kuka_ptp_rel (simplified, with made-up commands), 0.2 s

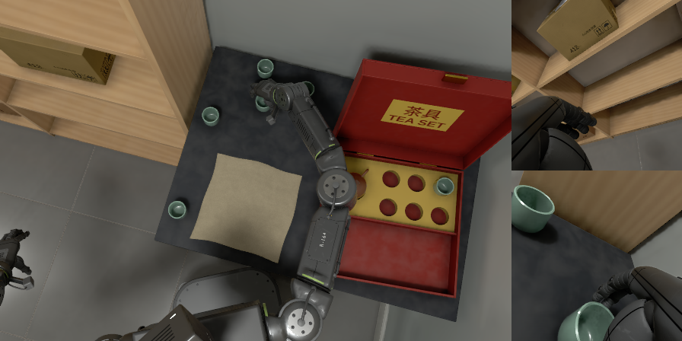R joints 88 37 -105 50 117 -44 -29, 692 -273 39, -1 0 -100, 84 55 -1, 65, tips 12 0 104, 20 78 105, 5 78 105, -8 33 56, -18 33 50. L joints -57 68 75 130 79 -74 19, 368 429 159, 0 0 -100, -100 0 0, 81, tips 13 10 103, 18 -89 104, 3 -90 105, -11 -90 102, -24 -88 86. Torso joints 632. Base. Camera 193 -135 1293, 22 -5 -97, -21 -98 0

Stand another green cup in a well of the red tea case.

R: PTP_REL {A1 0.07, A2 0.00, A3 -0.16, A4 0.03, A5 0.12, A6 0.06, A7 -0.01}
R: GRIP(59.5)
R: SET_thumb({thumb_x -0.1, thumb_y 4.8, thumb_z 0.1})
R: SET_index({index_x 0.0, index_y -3.0, index_z 0.0})
R: SET_middle({middle_x 0.0, middle_y -4.0, middle_z 0.1})
